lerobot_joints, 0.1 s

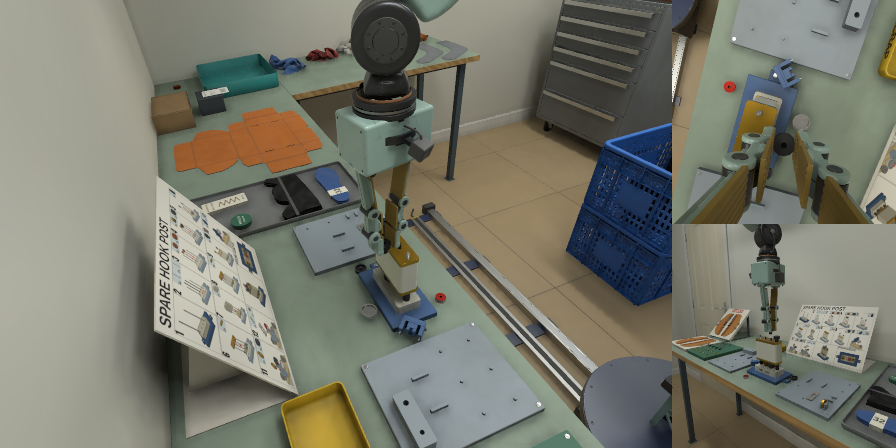R joints 23 38 98 0 43 -123, 759 -315 185, 1 0 -100, 99 16 1, 22. Torso joints 152. Base. Camera 998 182 647, -23 -76 -61, -93 35 -8
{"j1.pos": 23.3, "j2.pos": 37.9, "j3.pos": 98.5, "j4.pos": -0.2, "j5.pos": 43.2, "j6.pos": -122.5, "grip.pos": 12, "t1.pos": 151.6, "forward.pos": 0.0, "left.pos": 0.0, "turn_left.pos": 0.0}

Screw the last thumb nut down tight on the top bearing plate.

{"j1.pos": 23.2, "j2.pos": 36.3, "j3.pos": 100.4, "j4.pos": -0.2, "j5.pos": 43.5, "j6.pos": -139.0, "grip.pos": 0, "t1.pos": 151.6, "forward.pos": 0.0, "left.pos": 0.1, "turn_left.pos": 0.0}
